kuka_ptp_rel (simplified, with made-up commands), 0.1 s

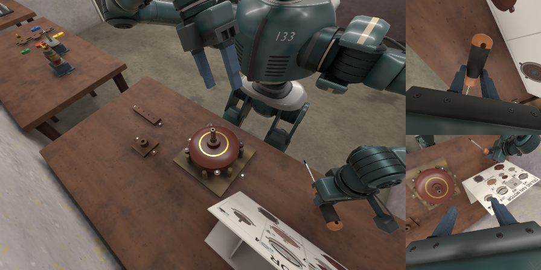R joints 111 21 -66 101 -70 87 -83, 366 43 377, 11 47 -88, 11 87 48, 70. L joints 103 88 -108 131 -94 86 87, 314 352 83, 1 2 -100, 69 -72 -1, 30. Torso joints 379. Base. Camera 604 220 623, -39 -41 -82, -64 77 -8

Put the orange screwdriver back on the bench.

L: PTP_REL {A1 2.04, A2 -0.49, A3 -4.67, A4 -1.35, A5 -0.55, A6 -1.10, A7 1.41}
L: GRIP(0.2)
